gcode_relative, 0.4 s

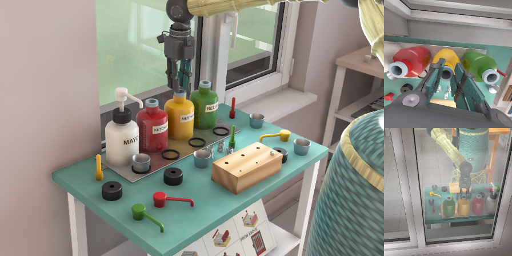R 875 -53 176, 0 -1 -100, 0 -100 1, 24. Camera -298 719 751, 72 -51 -46, -56 -83 5

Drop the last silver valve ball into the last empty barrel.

G91 G1 X-50.8 Y-17.2 Z12.1 A0.0 B0.0 C0.0 S26.9
